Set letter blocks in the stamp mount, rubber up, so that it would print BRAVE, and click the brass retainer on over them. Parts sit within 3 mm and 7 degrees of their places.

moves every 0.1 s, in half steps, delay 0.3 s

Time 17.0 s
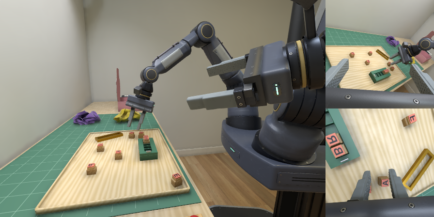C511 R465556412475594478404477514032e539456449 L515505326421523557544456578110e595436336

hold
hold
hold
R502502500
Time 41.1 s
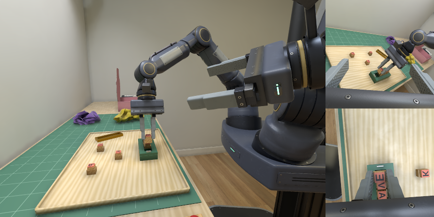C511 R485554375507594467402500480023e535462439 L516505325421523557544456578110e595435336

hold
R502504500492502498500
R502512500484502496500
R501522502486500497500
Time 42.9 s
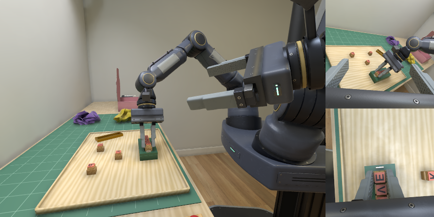C511 R485561375508591459402500481023e532466442 L515505326421523557544456578110e595436336

hold
hold
hold
hold
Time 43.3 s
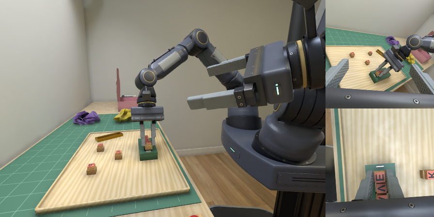C511 R485560375507593464402500480023e533464439 L515505326421523557544456578110e595436336

R500500502500502500500
R500502502
R501506502
R501510502
R501512502
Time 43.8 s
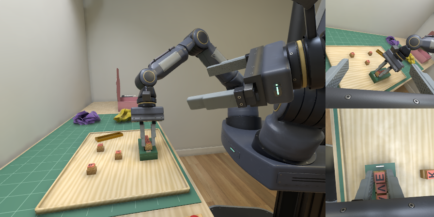C511 R485560375507593465402500480023e533464439 L515505326421523557544456578110e595435336

R502512500
R504510501
hold
hold
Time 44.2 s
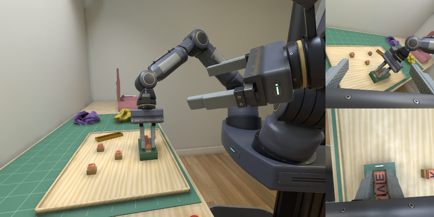C511 R485562375507593465402500481023e533465438 L515505326421523557544456578110e595435336

R504502501500500498514
hold
hold
hold
hold
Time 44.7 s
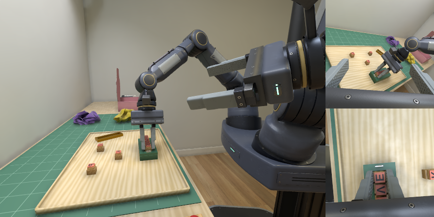C511 R485563375507593465402500481023e532466438 L515505326421523557544456578110e595435336

hold
R504496501
R502484500
R494466507500504502500
R481446518498512501500
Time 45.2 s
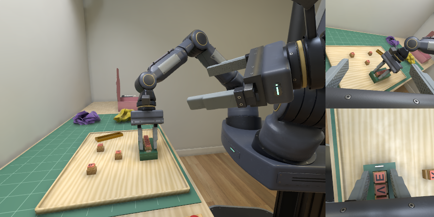C511 R485563375507593465402500481036e532466438 L515505326421523557544456578110e595435336

R460450536498526500512
R434468558498542500500
R418490573500552500500
R416502576500554500500
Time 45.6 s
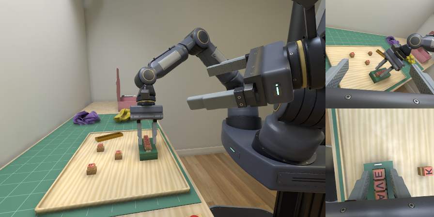C511 R484557376506593464401500484037e534463439 L516505326421523557544456578110e595435336

R411508577500556502500
R414510576498554501500
R412510581500556502500
R413508580500556502500
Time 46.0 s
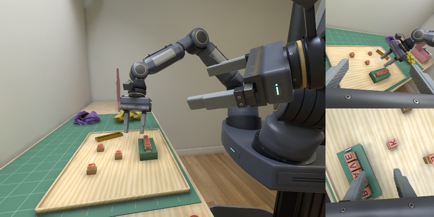C511 R468554390494593464402501517049e534463443 L515505326421523557544456578110e595435336

R418508575500554502500
R426506568500548502500
R446504553500536502500
R464502537500524502500
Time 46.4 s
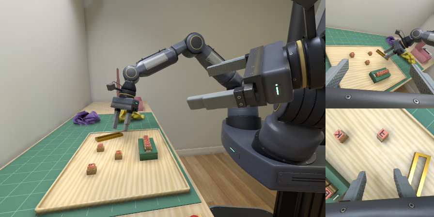C511 R450556405481593469415500553049e530468444 L515505326421523557544456578110e595435336

R481500520500514502500
hold
R500498502
R502498500500500500500
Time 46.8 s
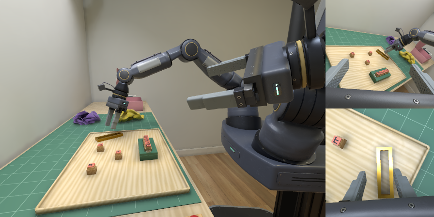C511 R438557416472593475433500574049e526473444 L515505326421523557544456578110e595435336

hold
hold
R501504502
R503512503
R503526503
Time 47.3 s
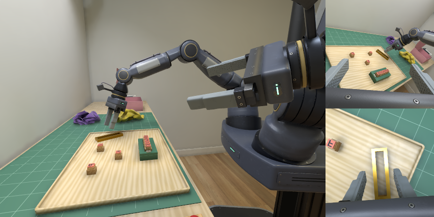C511 R436557417471593476435500576049e525474444 L515505326421523557544456578110e595435336

R503532503500502500500
R501538502e488520505
R502536500
R502528500
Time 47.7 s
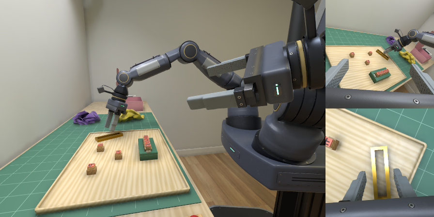C511 R437561417471593476435500576049e525475444 L516505326421523557544456578110e595435336

R502516500
hold
hold
hold
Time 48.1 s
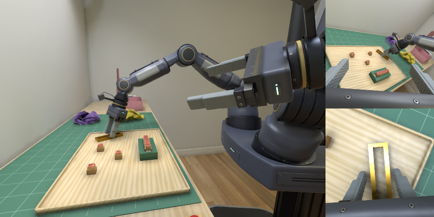C511 R437568417471593476436500577049e523478445 L515505326421523557544456578110e595436336

R501500502500500500478
hold
hold
hold
hold
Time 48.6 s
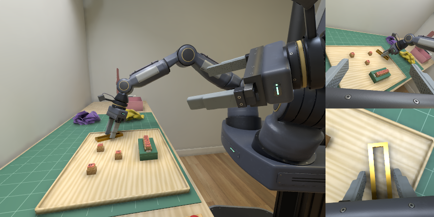C511 R437569418471593476436500577049e523479445 L515505326421523557544456578110e595436336

hold
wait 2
R502488500
R504474501
R506450499500498502500
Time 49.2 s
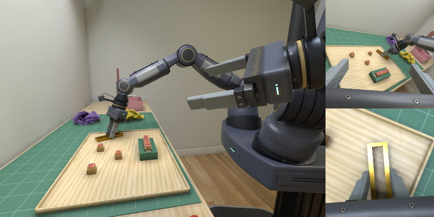C511 R437569418471593476436500577035e523479445 L515505326421523557544456578110e595436336

R514432493500492500500
R537432474500474500500
R565444454500456500500
R586468443500444500500
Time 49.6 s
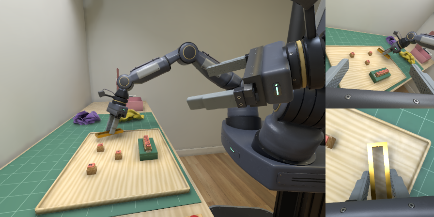C511 R437562417471593476435500576035e524476445 L515505326421523557544456578110e595436336

R593484440500440500500
R593496438500438500500
R594498436500438498500
R595500439500438498500
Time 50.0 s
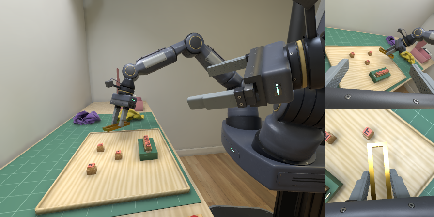C511 R451553408480593468415499552035e530467447 L516505326421523557544456578110e595436336

R595500439500438498500
R585504447498446500500
R573508454498452500500
R548514473500468500500
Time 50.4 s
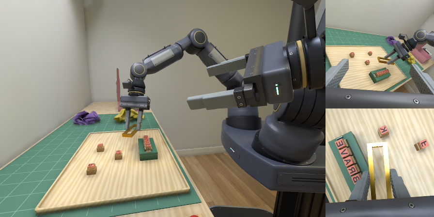C511 R470553395496593463401500510035e534462448 L515505326421523557544456578110e595436336

R529516484500482500500
R511510497
hold
hold
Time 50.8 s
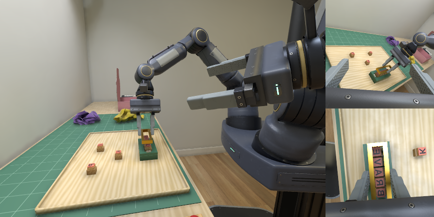C511 R483555387507593463402500481035e535461447 L515505326421523557544456578110e595436336

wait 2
R500504500
R500508500
R500516500
R502520500
